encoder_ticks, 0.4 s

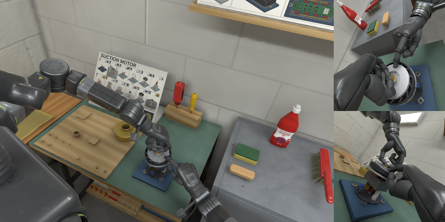R joints 76 50 -119 89 -135 -41 -151, 468 -104 82, 25 71 -65, 30 58 75, 0, tips 33 78 95, 29 110 121, 6 40 64, -10 37 58, -22 37 55. L joints 93 25 -106 99 69 -41 34, 479 -20 129, 0 0 -100, -63 78 0, 1, tips 18 -35 106, 18 -58 108, 7 -45 63, -10 -43 56, -22 -41 51. Torso joints 318. Base. Camera -24 -387 868, 63 43 -64, 61 -79 7
2911,2614,696,3064,508,1586,327,0,33,78,95,29,110,121,6,40,64,-10,37,58,-22,37,55,3111,2337,843,3172,2836,1576,2430,1,18,-35,106,18,-58,108,7,-45,63,-10,-43,56,-22,-41,51,318,0,0,2048

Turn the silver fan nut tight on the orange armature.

2911,2607,687,3061,504,1613,325,0,33,78,95,26,81,127,6,40,64,-10,37,59,-22,37,55,3093,2335,862,3095,3101,1607,1997,0,21,-57,92,23,-36,91,7,-44,64,-10,-42,56,-21,-41,51,319,0,0,2048
